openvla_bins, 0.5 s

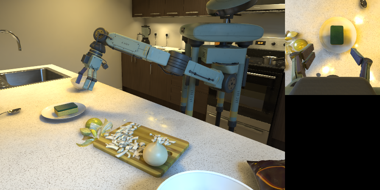R -283 -47 974, -39 92 2, -61 -28 74, 104. Camera 411, 1 -94 -33

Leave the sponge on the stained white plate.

done
